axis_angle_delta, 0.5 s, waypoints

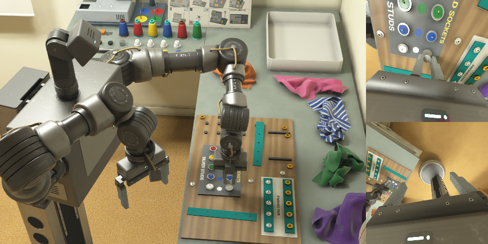R 372 -212 456, 0 0 -100, -50 -86 0, 110. L 468 234 65, 0 0 -100, 97 25 0, 19. Base. Camera 790 -994 1452, -28 70 -66, 94 35 -3

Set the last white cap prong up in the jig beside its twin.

right position: 0.0 0.0 0.0
left position: 0.0 0.1 -2.7; gripper: 1.6
base: 0.0 0.0 0.0
